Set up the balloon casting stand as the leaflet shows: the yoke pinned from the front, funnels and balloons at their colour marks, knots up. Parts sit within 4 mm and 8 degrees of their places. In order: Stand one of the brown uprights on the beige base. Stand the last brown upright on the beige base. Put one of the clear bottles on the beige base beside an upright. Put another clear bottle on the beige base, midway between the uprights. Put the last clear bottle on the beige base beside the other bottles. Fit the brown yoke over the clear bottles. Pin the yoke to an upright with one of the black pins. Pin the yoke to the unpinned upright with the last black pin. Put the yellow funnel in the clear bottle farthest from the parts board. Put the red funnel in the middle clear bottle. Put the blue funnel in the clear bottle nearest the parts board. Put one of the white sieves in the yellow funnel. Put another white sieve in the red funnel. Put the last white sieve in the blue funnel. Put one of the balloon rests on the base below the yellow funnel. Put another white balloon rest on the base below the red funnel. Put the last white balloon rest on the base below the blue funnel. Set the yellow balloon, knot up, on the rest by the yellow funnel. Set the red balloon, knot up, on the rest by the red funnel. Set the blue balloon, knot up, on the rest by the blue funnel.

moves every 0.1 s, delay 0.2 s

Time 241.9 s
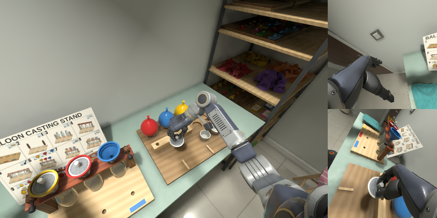C544 R512643350501600500402501480008t515535624i524558626m506557625r490542556l478541552e573615296 L326575240500600500587500451096t515512623i521394624m504394625r487393622l472396602e385556279

R463468484
R464467484
R464467484500499501500
R464467485e482483520
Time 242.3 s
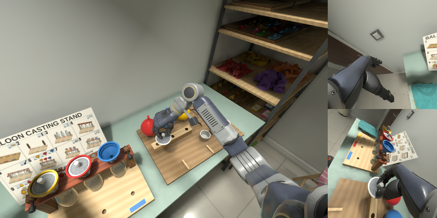C544 R495628343501600500402501480007t515535624i524558625m506557625r490543556l478541551e567611302 L326575240501600500587500451096t515512623i521394624m504394625r487393622l472396602e385556279

R462470484e480482519
R460474483
R457481482
R455489481
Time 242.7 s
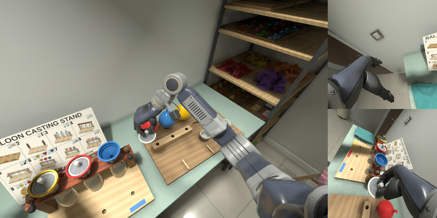C544 R478615336500600500402500479007t515535624i524558625m506556625r490543556l478541551e558604310 L326575240500600500587500451096t515512623i521394624m504394625r487393622l472396602e385556279

R454496480
R455501480
R460504483
R468505486
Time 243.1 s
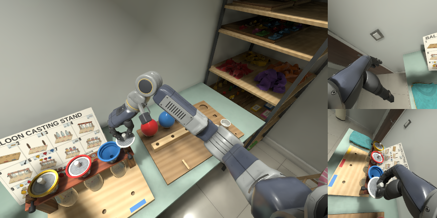C544 R457613328500600500402500479007t515535624i524558625m506556625r490543556l478541551e544600313 L326575240500600500587500451096t515512623i521394624m504394625r487393622l472396602e386556279

R477506490
R486507493e491497500
R493507496
R498507498
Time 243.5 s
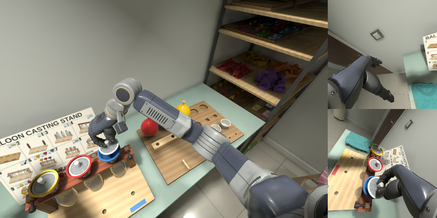C544 R446616324500600500402500479007t515535624i524558625m506556625r490543556l478541551e537599312 L326575240501600500587500451096t515512623i521394624m504394625r487393622l472396602e386556279

R501506499
R502504499
R502503499
hold
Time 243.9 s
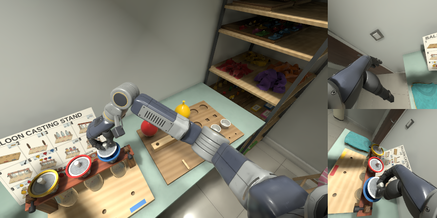C544 R445619324500600500402500479007t515535624i524558625m506556625r490543556l478541551e537600312 L326575240500600500587500451096t515512623i521394624m504394625r487393622l472396602e386556279

hold
hold
Rt500513496
hold
hold
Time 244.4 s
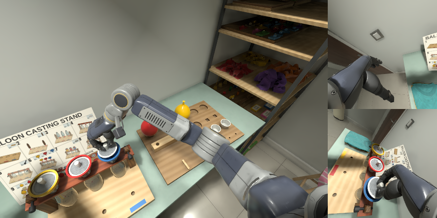C544 R445619324500600500402500479007t515535624i524558625m506557625r490543556l478541551e537600312 L326575240501600500587500451096t515512623i521394624m504394625r487393622l472396602e386556279

R501500499
R501503499
R502505499
R502505499
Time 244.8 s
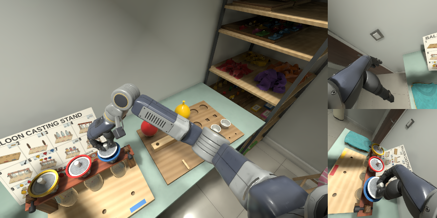C544 R445620324500600500402500479007t515535624i524557625m506557625r490543556l478541551e537600311 L326575240501600500587500451096t515512623i521394624m504394625r487393622l472396602e386556279

R502505499
R502505499
R502505500
R501505499
